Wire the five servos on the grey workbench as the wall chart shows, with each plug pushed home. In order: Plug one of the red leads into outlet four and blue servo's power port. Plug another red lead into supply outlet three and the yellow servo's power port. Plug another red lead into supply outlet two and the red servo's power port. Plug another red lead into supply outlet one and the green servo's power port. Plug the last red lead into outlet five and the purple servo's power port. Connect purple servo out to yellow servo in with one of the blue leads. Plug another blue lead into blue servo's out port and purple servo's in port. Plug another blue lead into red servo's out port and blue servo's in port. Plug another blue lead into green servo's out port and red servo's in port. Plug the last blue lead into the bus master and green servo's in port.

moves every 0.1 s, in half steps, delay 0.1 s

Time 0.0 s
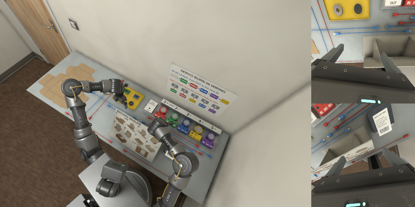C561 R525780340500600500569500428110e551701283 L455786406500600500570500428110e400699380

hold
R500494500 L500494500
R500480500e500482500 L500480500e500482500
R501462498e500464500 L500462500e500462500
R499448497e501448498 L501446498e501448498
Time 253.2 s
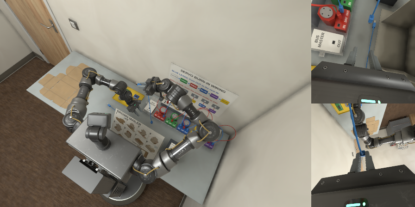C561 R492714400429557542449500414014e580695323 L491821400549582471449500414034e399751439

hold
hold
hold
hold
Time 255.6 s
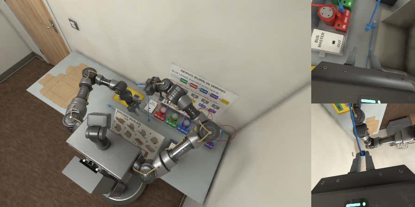C561 R492714400429557542449500414014e580695323 L491821400549582471449500414034e399751439

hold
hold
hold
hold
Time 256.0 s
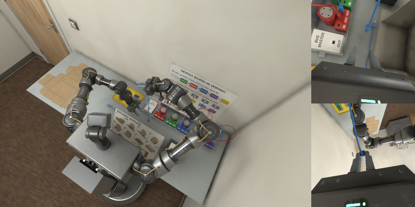C561 R492714400429557542449500414014e580695323 L491821400549582471449500414034e399751439

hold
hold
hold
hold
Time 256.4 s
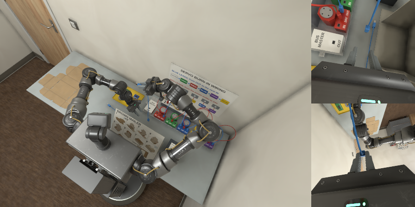C561 R492714400429557542449500414014e580695323 L491821400549582471449500414034e399751439

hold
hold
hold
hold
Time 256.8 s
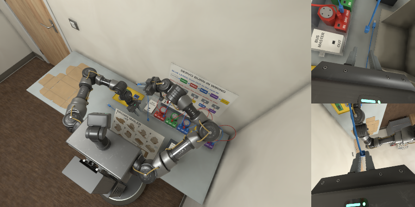C561 R492714400429557542449500414014e580695323 L491821400549582471449500414034e399751439

L508502495499500497500
L520506486497498497500e513508499
L541510473496496494500e531514497
L555514463495496492500
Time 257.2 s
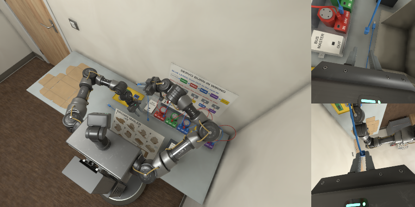C561 R492714400429557542449500414014e580695323 L493821399551581470450499413034e402752439

L566518457495496490500
L568518458495496492500
L552512466
L533506481499498497500
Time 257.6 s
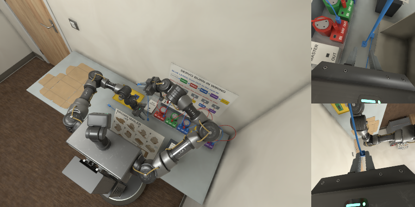C561 R492714400429557542449500414014e580695323 L505825391556577469452499412034e412759437

L514502492
hold
hold
hold
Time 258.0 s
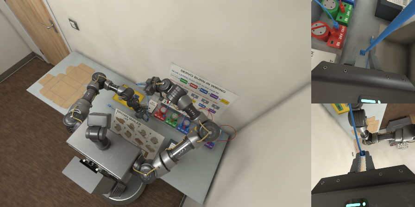C561 R492714400429557542449500414014e580695323 L508825390557577469453500412034e414760436

hold
L497500501
L495500502
L494500504
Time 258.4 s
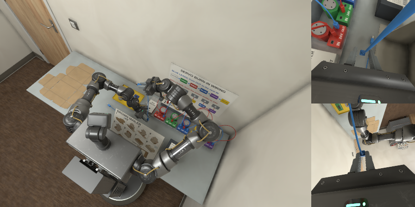C561 R492714400429557542449500414014e580695323 L508825390557577469453500412034e413760436

L494500504
hold
hold
hold
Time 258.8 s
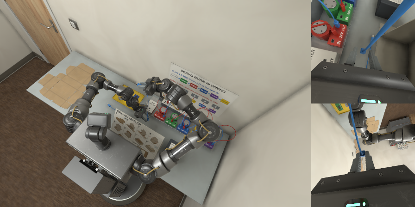C561 R492714400429557542449500414014e580695323 L507825390557577469453500412034e412760437

L500500500500500500466
hold
hold
hold
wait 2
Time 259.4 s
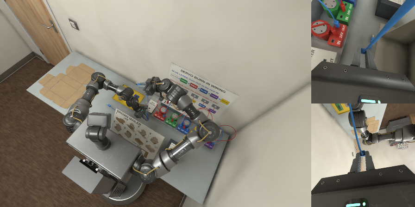C561 R492714400429557542449500414014e580695323 L507825390557576469453499412014e412760437

R501500498498502499500e500494496
R508510495492506503500e505498491
R518522488482514508500 L499498502
R537544476464528516500 L499486508
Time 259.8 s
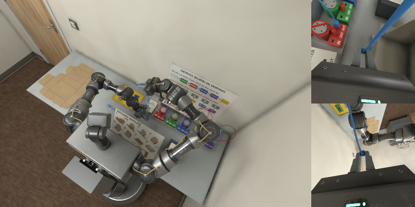C561 R494717398430558541444491418014e581695322 L507825391557576469453499412014e412759437

R554560465446542522500 L499470519502502501500
R565576459436552527500 L498440538503502503500
R567580455433556530500 L494414554502502505500
R569584454431560529500 L493394568502502505500e484404513
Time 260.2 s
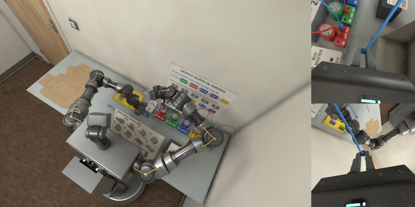C561 R504730392433562540428456447014e590704315 L506815397555578470452500412014e411751438

R569582454432560527500 L491388572502504505500
R569582454432562527500 L493392574504504506500
R569582454433564528500e531540443 L494404575504502506500
R569584454434566526500 L502444572502502505500
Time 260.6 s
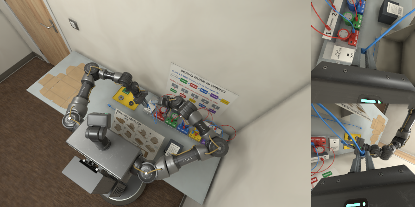C561 R518745383437568538428430504014e597713305 L505795411552580470450500413014e407734439

R569584454434566526500 L509490566502502505500
R569584456437568525500 L520550548
R571584457437568525500 L531590531
R571584455437570523500 L542616508
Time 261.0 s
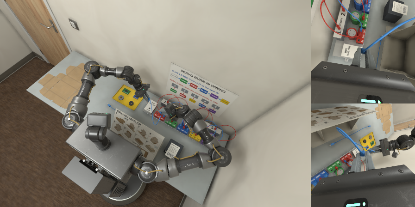C561 R533764374442573535460437567014e601721294 L509803421549582470449499414014e412735439

R571582455439570524500 L552616492e560566489
R571582457442572522500e510532448 L561604476
R571584461445572521500e507530453 L564588467
R571592476448568518500e506532472 L564574463
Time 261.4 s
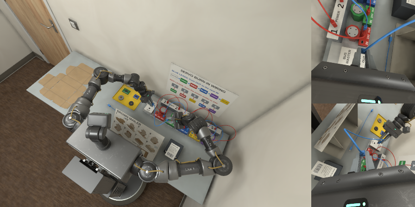C561 R545777367446577532501462593014e603728284 L519820418549582470449499414014e424747436

R571604495450564517500e503540497 L559568465
R569610522457556516500e505540521 L544550474
R567616543465550512500e496542543 L527534485
R560612562476538508500e493542562 L511516494
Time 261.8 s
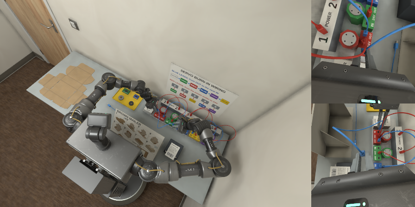C561 R559798369449581529540493591014e604736287 L528831413550582471449500414014e434754431

R548608575483524504500e490544582
R538604584493512502500e484544590
R530604583
R520592564
